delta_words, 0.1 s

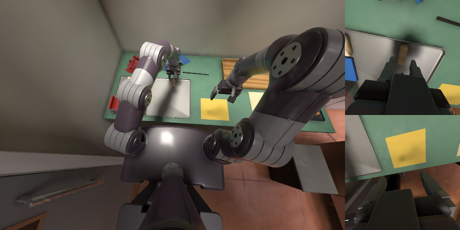R 271 559 318, 0 100 0, 100 0 -8, 94. L 6 710 567, 0 100 1, 100 0 -6, 44. Base. Camera 777, 0 93 36, 100 0 0

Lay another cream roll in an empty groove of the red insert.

R right 0 tipaway 0 L down 5
